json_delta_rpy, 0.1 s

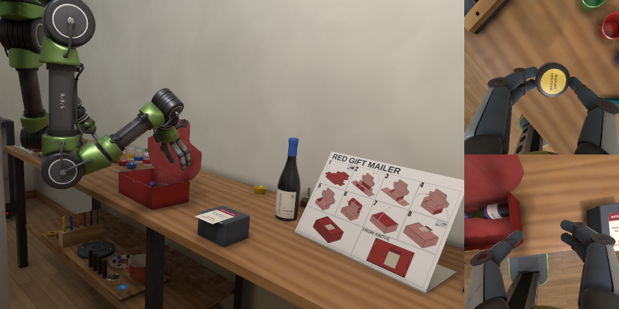R 439 -213 195, 44 1 -90, 3 -100 0, 61, tips 0 -39 145, 12 38 147, -12 39 147. L 424 566 114, 13 32 -94, 78 -62 -10, 49, tips 0 51 145, 12 -14 147, -12 -15 147. Base. Camera -256 -1222 463, 67 72 -19, 74 -67 7

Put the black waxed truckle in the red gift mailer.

{"left": {"position": {"x": 1.0, "y": -6.8, "z": 4.3}, "rotation": {"roll": 4.7, "pitch": 1.1, "yaw": -5.5}, "grip": 0.27}}
